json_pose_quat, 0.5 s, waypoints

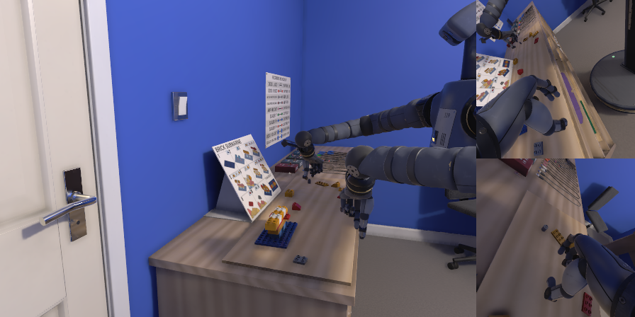R 492 -454 64, 0 0 -100, -42 -91 0, 33, tips 16 14 109, 16 80 110, 6 44 74, -10 40 66, -21 39 60. L 360 210 101, 0 0 -100, 7 100 0, 46, tips 15 -16 124, 23 -77 126, 6 -77 125, -10 -41 66, -22 -39 59. Base. Camera 496 1068 440, 21 -96 -18, -98 -21 -1
{"right": {"position": [0.492, -0.454, 0.064], "rotation": [0.002, -0.976, 0.216, -0.001], "gripper": 0.033, "thumb": [0.016, 0.014, 0.109], "index": [0.016, 0.080, 0.110], "middle": [0.006, 0.044, 0.074], "ring": [-0.010, 0.040, 0.066], "little": [-0.021, 0.039, 0.060]}, "left": {"position": [0.360, 0.210, 0.101], "rotation": [0.000, -0.036, -0.999, 0.000], "gripper": 0.046, "thumb": [0.015, -0.016, 0.124], "index": [0.023, -0.077, 0.126], "middle": [0.006, -0.077, 0.125], "ring": [-0.010, -0.041, 0.066], "little": [-0.022, -0.039, 0.059]}, "base": [0.000, 0.000, 0.000]}

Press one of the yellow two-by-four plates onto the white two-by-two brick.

{"right": {"position": [0.435, -0.561, 0.040], "rotation": [0.001, -0.917, 0.400, 0.001], "middle": [0.007, 0.044, 0.075], "ring": [-0.009, 0.040, 0.066]}, "left": {"index": [0.024, -0.078, 0.125]}}
